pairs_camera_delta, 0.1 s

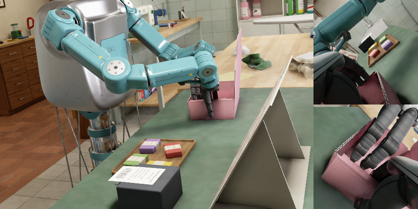R 196 29 1455, 12 95 27, 32 -30 90, 7, tips 15 36 124, 21 58 125, 4 59 124. L 150 -26 1498, 3 100 -8, 26 7 96, 58, tips 15 -11 125, 21 -85 125, 4 -83 125. Base. Camera 501, -13 -95 -29

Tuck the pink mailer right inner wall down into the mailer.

R: position x=+1 y=+0 z=+0 rotation rx=+0.1 ry=+0.0 rz=+0.0 grip=-7 thumb thumb_x=+1 thumb_y=+3 thumb_z=-1 index index_x=+0 index_y=-2 index_z=-1 middle middle_x=+0 middle_y=+0 middle_z=+0 | L: position x=+1 y=+8 z=+2 rotation rx=+0.6 ry=-0.1 rz=-0.1 grip=-1 thumb thumb_x=+0 thumb_y=+0 thumb_z=+0 index index_x=+0 index_y=+1 index_z=+0 middle middle_x=+0 middle_y=-1 middle_z=+0 | base forward=+0 left=+0 turn_left=+0.0
